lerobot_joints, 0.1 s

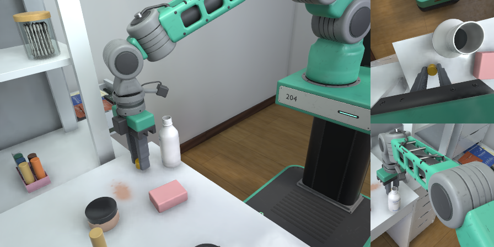R joints 17 48 15 55 0 62 -17, 650 -179 21, 0 0 -100, 0 100 0, 27. Torso joints 446. Camera 915 342 438, -55 -68 -49, -76 65 -6
{"j1.pos": 16.8, "j2.pos": 48.1, "j3.pos": 15.2, "j4.pos": 55.1, "j5.pos": 0.3, "j6.pos": 61.5, "j7.pos": -17.1, "grip.pos": 24, "t1.pos": 446.3}

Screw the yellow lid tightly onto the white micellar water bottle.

{"j1.pos": 16.8, "j2.pos": 44.9, "j3.pos": 14.0, "j4.pos": 55.7, "j5.pos": 0.3, "j6.pos": 65.3, "j7.pos": -23.5, "grip.pos": 0, "t1.pos": 446.4}
